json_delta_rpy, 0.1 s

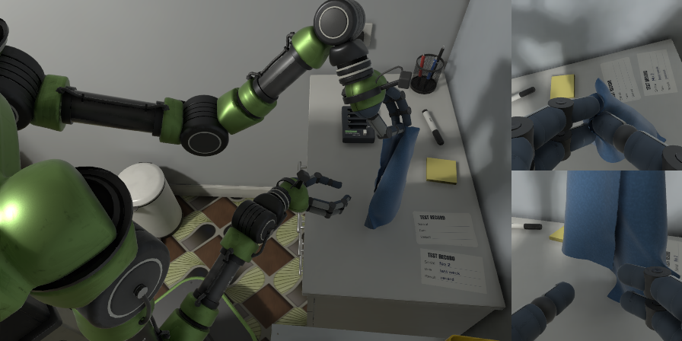R 550 -201 682, 83 -47 -29, -47 -88 9, 33, tips 0 -26 146, 12 24 147, -12 25 147. L 637 -256 900, 47 -43 -77, -84 -49 -23, 0, tips 0 6 143, 12 -7 145, -12 -7 145. Camera 147 -516 1480, 30 51 -81, 77 -62 -11

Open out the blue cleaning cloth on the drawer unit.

{"right": {"position": {"x": -3.5, "y": -2.1, "z": -0.9}, "rotation": {"roll": 0.0, "pitch": 0.1, "yaw": 2.9}}, "left": {"position": {"x": -1.9, "y": 3.2, "z": -0.1}, "rotation": {"roll": 0.3, "pitch": -0.8, "yaw": -0.5}}}
